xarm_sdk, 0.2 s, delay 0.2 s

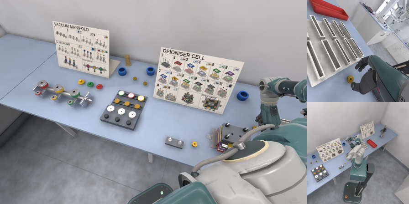R 146 -671 59, 0 0 -100, -97 26 0, 41, tips 14 19 124, 24 75 125, 6 75 126, -10 40 66, -22 39 59. Base. Head -27 55. Camera 115 -40 717, 51 -25 -82, -45 -89 0
arm.set_servo_cartesian([146.0, -671.1, 58.8, -179.9, -0.3, -104.8])
arm.set_gripper_position(366)
arm.move_thumb(14.4, 18.7, 124.5)
arm.move_index(24.0, 74.8, 125.3)
arm.move_middle(6.1, 75.3, 125.6)
arm.move_ring(-9.7, 40.0, 66.1)
arm.move_little(-21.7, 39.5, 59.3)
base.move(0.0, 0.0, 0.0)
head.move(-26.8, 55.0)

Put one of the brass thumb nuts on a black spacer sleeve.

arm.set_servo_cartesian([146.1, -671.0, 43.9, -179.9, -0.3, -104.7])
arm.set_gripper_position(364)
arm.move_thumb(14.5, 18.5, 124.5)
arm.move_index(24.0, 74.4, 125.3)
arm.move_ring(-9.7, 40.1, 66.3)
arm.move_little(-21.5, 39.5, 59.3)
